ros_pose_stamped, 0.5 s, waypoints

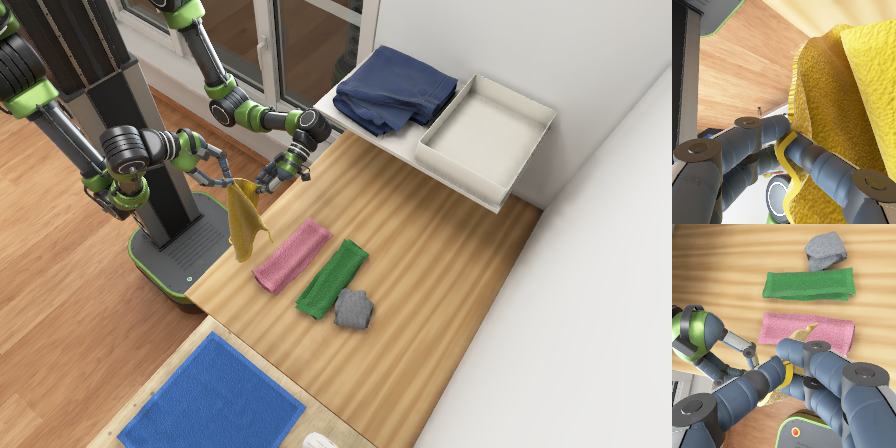R 518 -37 423, 47 37 -80, 29 -92 -26, 0, tips 0 -4 144, 12 4 147, -12 1 145. L 488 81 237, -41 -62 -67, 70 -68 21, 0, tips 0 7 146, 12 -5 146, -12 -6 147. Base. Camera 1077 -369 1241, -30 43 -85, 77 64 5
right_pose: {position: {x: 0.5177, y: -0.0368, z: 0.4234}, orientation: {x: -0.943, y: -0.105, z: -0.268, w: 0.169}}
right_gripper: {position: 0.0000}
right_thumb: {thumb_x: 0.0000, thumb_y: -0.0040, thumb_z: 0.1438}
right_index: {index_x: 0.0115, index_y: 0.0038, index_z: 0.1474}
right_middle: {middle_x: -0.0115, middle_y: 0.0014, middle_z: 0.1448}
left_pose: {position: {x: 0.4882, y: 0.0812, z: 0.2365}, orientation: {x: 0.858, y: 0.315, z: -0.326, w: 0.242}}
left_gripper: {position: 0.0000}
left_thumb: {thumb_x: 0.0000, thumb_y: 0.0068, thumb_z: 0.1460}
left_index: {index_x: 0.0115, index_y: -0.0047, index_z: 0.1465}
left_middle: {middle_x: -0.0115, middle_y: -0.0061, middle_z: 0.1469}
base: {forward: 0.0000, left: 0.0000, turn_left: 0.000}

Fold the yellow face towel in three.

right_pose: {position: {x: 0.5285, y: -0.0420, z: 0.4095}, orientation: {x: -0.973, y: 0.029, z: -0.195, w: 0.120}}
right_thumb: {thumb_x: 0.0000, thumb_y: 0.0230, thumb_z: 0.1258}
right_index: {index_x: 0.0115, index_y: -0.0224, index_z: 0.1317}
right_middle: {middle_x: -0.0115, middle_y: -0.0192, middle_z: 0.1330}
left_pose: {position: {x: 0.5012, y: 0.1228, z: 0.2655}, orientation: {x: 0.892, y: 0.361, z: -0.212, w: 0.172}}
left_gripper: {position: 0.0002}
left_thumb: {thumb_x: 0.0000, thumb_y: -0.0262, thumb_z: 0.1238}
left_index: {index_x: 0.0115, index_y: 0.0192, index_z: 0.1324}
left_middle: {middle_x: -0.0115, middle_y: 0.0192, middle_z: 0.1325}
base: {forward: -0.0001, left: 0.0001, turn_left: 0.000}
